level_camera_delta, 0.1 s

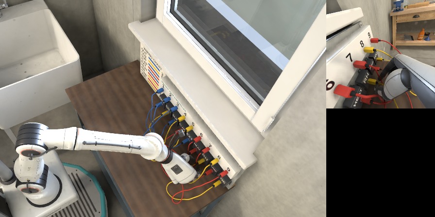R 221 1177 489, 47 75 47, 51 21 -84, 6, tips 21 46 176, 22 86 178, 9 62 106, -14 57 94, -30 55 85. Base. Camera 1248, 5 83 55, 100 -7 0

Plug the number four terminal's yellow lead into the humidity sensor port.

R495491494500500500505t500495500i499505500m500499499r500500499l500500500 B500500500
